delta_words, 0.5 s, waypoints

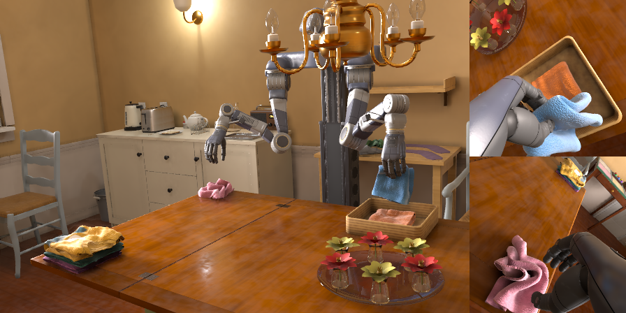R -104 439 2170, 0 100 0, -53 0 -85, 47, tips 15 16 125, 21 78 125, 4 78 126, -13 78 122, -27 80 110. L 520 416 1624, 22 90 38, 45 -44 78, 4, tips 12 -42 122, 20 -60 125, 3 -62 126, -13 -56 122, -27 -55 109. Base. Camera 1362, -1 19 98, 100 7 0

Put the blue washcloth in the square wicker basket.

R right 0 open 1t500500500i500500500m500500500r500500500l500500500 L left 6 down 52 near 10 tipaway 0 close 4t509463478i500526488m501516493r501502499l500500500
